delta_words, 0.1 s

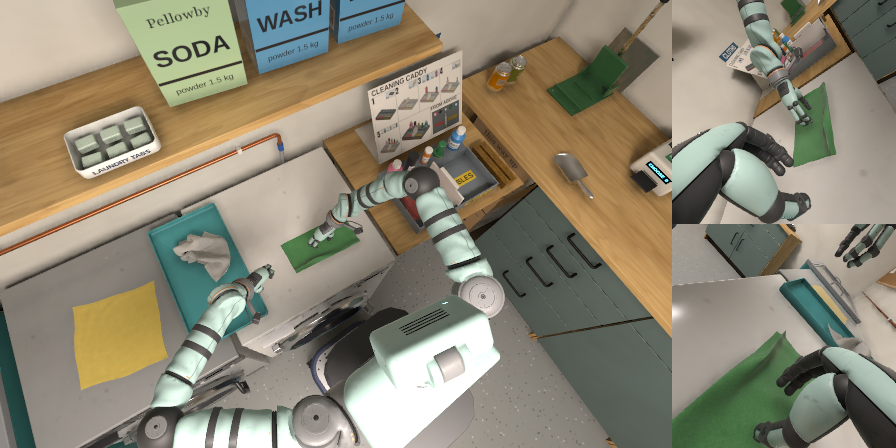R 6 1205 437, -2 100 -2, -86 -2 -51, 42, tips 12 12 105, 18 66 105, 3 67 105. L -164 1073 260, 4 100 8, -48 9 -87, 30, tips 13 -18 104, 18 -60 105, 3 -61 105. Base. Camera 1234, 4 92 39, 100 -4 0

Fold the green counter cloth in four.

R down 10 tipaway 0 open 1t500500500i500500500m500500500 L right 0 open 1t500499500i499499500m500500500 B500500500
